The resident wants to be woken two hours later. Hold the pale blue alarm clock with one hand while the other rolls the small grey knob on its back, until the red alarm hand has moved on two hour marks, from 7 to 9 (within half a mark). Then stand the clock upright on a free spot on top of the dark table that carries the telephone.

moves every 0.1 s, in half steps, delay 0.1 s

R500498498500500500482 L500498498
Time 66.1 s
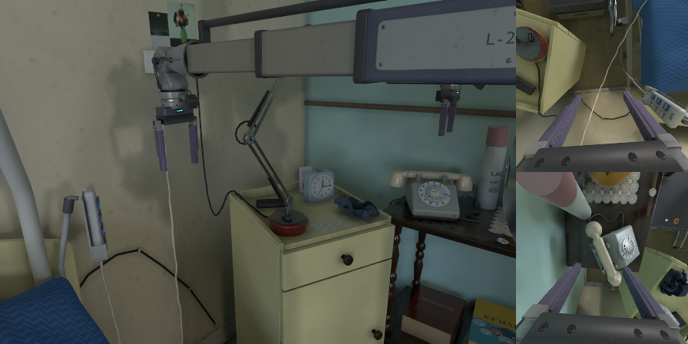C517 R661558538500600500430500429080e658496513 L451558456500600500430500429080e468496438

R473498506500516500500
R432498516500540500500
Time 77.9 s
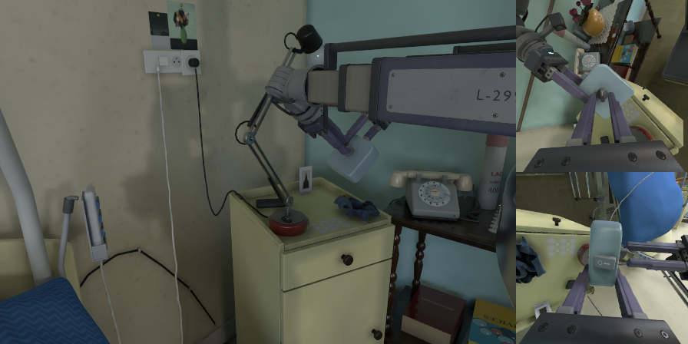C517 R557555470433572483437433460040e610509458 L555550458564565541485563424023e529509412

L506506504498500504500
hold
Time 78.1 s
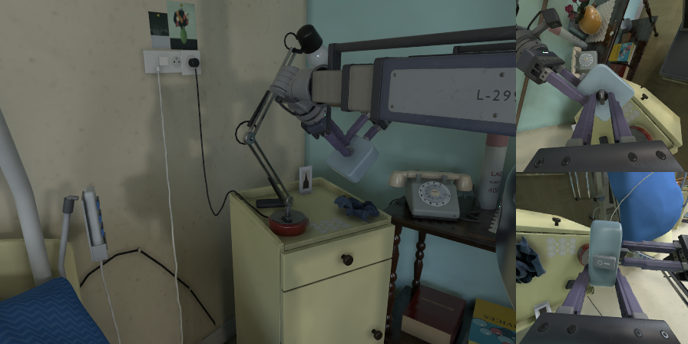C517 R557555470433572483437433460040e610509458 L556551459563567540484561423023e530509413

hold
L500498498
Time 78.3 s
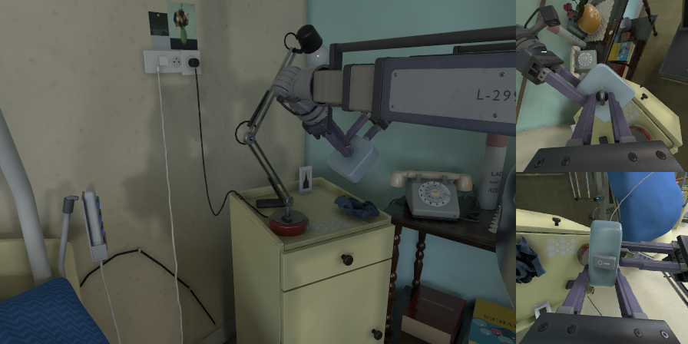C517 R557555470433572483437433460040e610509458 L556551459563567540483562423023e530509413

hold
hold
L500498498500500500477
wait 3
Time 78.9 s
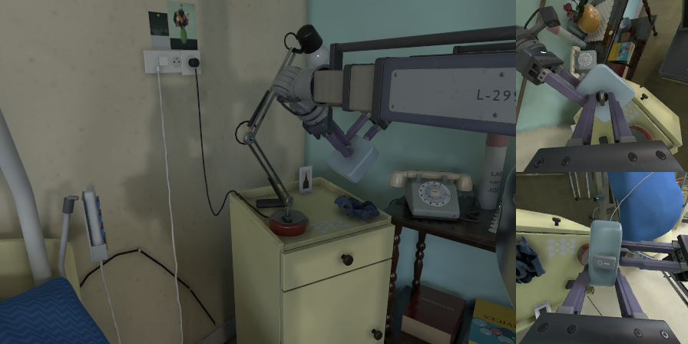C517 R557555470433572483437433460040e610509458 L556551459563567540483562423017e530509413

hold
hold
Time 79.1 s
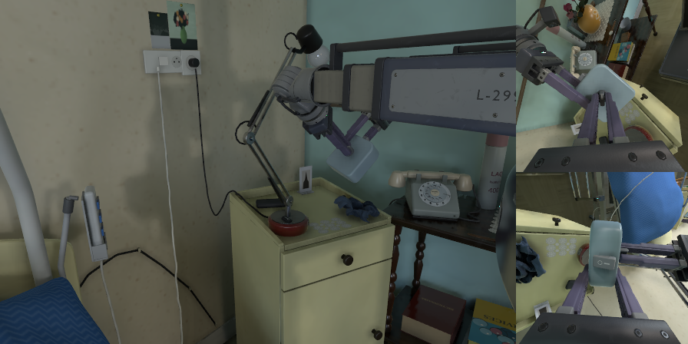C517 R557555470433572483437433461040e610509458 L556551459563567540483561423009e530509413

hold
hold
L500498500504504502500
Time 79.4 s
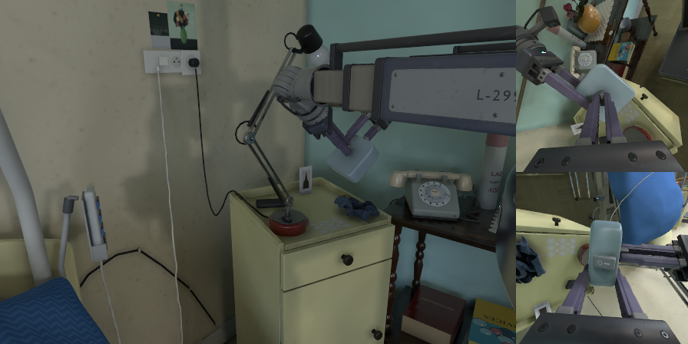C517 R557555470433572483437433461040e610509458 L556551459563567540483562423008e530509413

L500498500519520512500
L500498500536538521500
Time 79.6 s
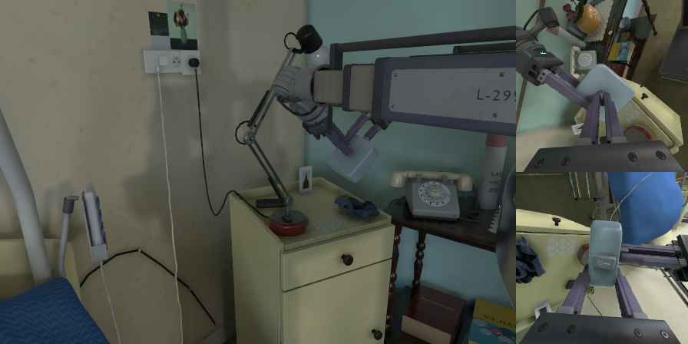C517 R557555470433572483437433461040e610509458 L556552459563567540477565427008e530509413

L500498500546548528500
L500498500548552528500
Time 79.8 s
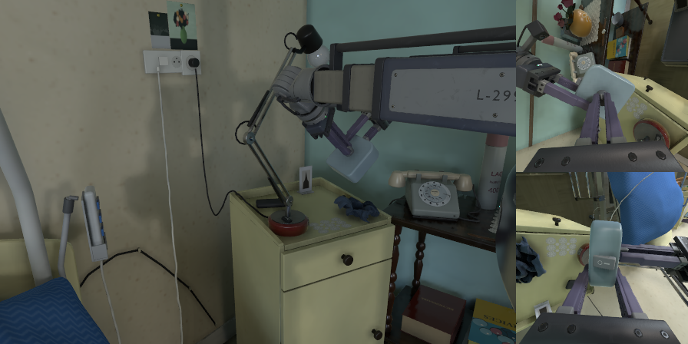C517 R557555470433572483437433461040e610509458 L556552459563567540459572443008e530509413

L500498500550552528500
L500498500550552528500
